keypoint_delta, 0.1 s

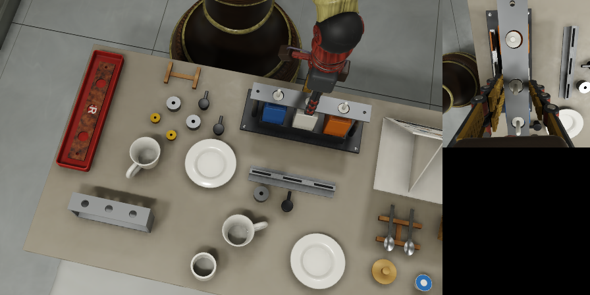R 207 1063 507, 0 100 0, -22 0 -98, 41. Camera 1221, 0 94 34, 100 0 0

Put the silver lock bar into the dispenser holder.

R500505501498500492501500506
